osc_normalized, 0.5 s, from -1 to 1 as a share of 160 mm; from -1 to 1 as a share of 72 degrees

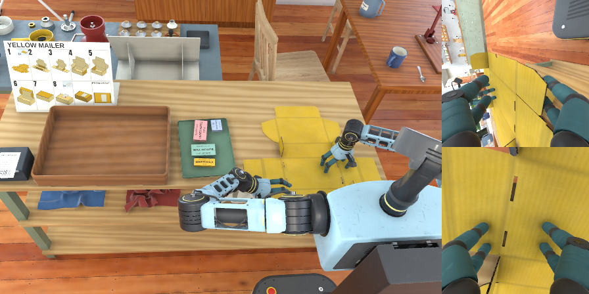R 475 -100 17, 0 0 -100, -20 98 0, 80, tips 19 -48 131, 19 48 131, -19 48 131, -19 -48 131. L 332 159 30, -1 -85 -53, 0 53 -85, 80, tips 19 48 131, 19 -48 131, -19 -48 131, -19 48 131. Base. Camera -372 525 1275, 60 -10 -79, -7 -99 7

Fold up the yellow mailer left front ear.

[0.000, 0.000, 0.000, 0.000, 0.000, 0.000, -0.43, 0.000, 0.000, 0.000, 0.000, -0.008, -0.005, 0.000, 0.007, -0.004, 0.000, 0.000, 0.000, -0.001, -0.041, 0.193, 0.000, 0.000, 0.000, -0.41, 0.000, 0.000, 0.000, 0.000, 0.000, 0.000, 0.000, 0.000, 0.000, 0.000, 0.000, 0.000, 0.000, 0.000, 0.000]
